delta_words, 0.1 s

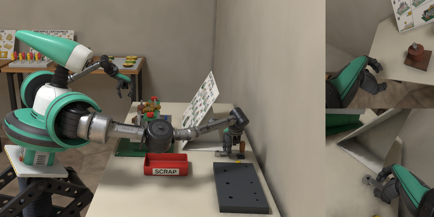R 278 671 1389, 0 100 1, 1 -1 100, 27, tips 15 27 124, 23 68 125, 6 70 125, -10 40 65, -21 39 59. L -205 576 1899, 0 100 0, -86 0 -51, 38, tips 16 -20 124, 24 -73 126, 6 -73 125, -10 -40 66, -22 -40 59. Base. Camera 692, 0 33 95, 100 0 0

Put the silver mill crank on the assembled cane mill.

R right 0 close 1t500502501i500497501m500496501r500500500l500500501 L right 0t500500500r500500500l500500500 B500500500
